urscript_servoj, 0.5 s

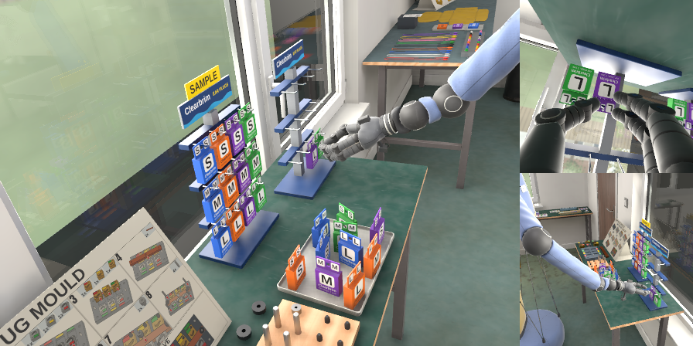R joints 56 60 -108 84 26 -12 -18, 887 -489 106, 88 22 -42, -31 94 -16, 20, tips 0 -22 176, 15 21 178, -15 20 178. Torso joints 917. Base. Camera 324 494 692, 57 -65 -50, -80 -59 -13
servoj([0.9833, 1.0516, -1.8824, 1.4620, 0.4499, -0.2011, -0.3163])
rq_move(221)
set_thumb([0.000, -0.022, 0.176])
set_index([0.015, 0.021, 0.178])
set_middle([-0.015, 0.020, 0.178])
set_torso([0.917])
set_base([0.000, 0.000, 0.0000])

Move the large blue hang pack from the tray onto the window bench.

servoj([1.1081, 1.1168, -1.8700, 1.7796, 0.0395, -0.4996, -0.0868])
rq_move(226)
set_thumb([0.000, -0.021, 0.176])
set_index([0.015, 0.019, 0.178])
set_middle([-0.015, 0.019, 0.178])
set_base([0.000, 0.000, 0.0016])
